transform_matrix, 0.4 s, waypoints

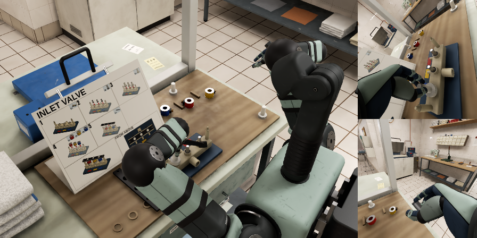R 383 -440 273, 67 23 -71, 33 -94 1, 14, tips 13 21 105, 13 58 106, 5 37 62, -8 34 55. L 442 -40 117, -1 1 -100, -67 74 1, 9, tips 15 -29 104, 21 -48 105, 5 -52 105, -8 -34 52. Camera -71 648 1060, 43 -59 -68, -81 -59 0
right matrix: 0.668 0.331 0.666 0.383 0.243 -0.943 0.225 -0.440 0.703 0.012 -0.711 0.273; gripper: 0.014; thumb: 0.013 0.021 0.105; index: 0.013 0.058 0.106; middle: 0.005 0.037 0.062; ring: -0.008 0.034 0.055
left matrix: -0.741 -0.671 -0.008 0.442 -0.671 0.741 0.008 -0.040 0.001 0.011 -1.000 0.117; gripper: 0.009; thumb: 0.015 -0.029 0.104; index: 0.021 -0.048 0.105; middle: 0.005 -0.052 0.105; ring: -0.008 -0.034 0.052

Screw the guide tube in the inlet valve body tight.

right matrix: 0.668 0.331 0.666 0.383 0.244 -0.944 0.224 -0.440 0.703 0.013 -0.712 0.273; middle: 0.005 0.037 0.063
left matrix: -0.997 0.072 -0.009 0.444 0.072 0.997 0.009 -0.037 0.010 0.009 -1.000 0.116; gripper: 0.000; thumb: 0.013 -0.041 0.100; index: 0.019 -0.041 0.103; middle: 0.005 -0.045 0.102; ring: -0.008 -0.034 0.049
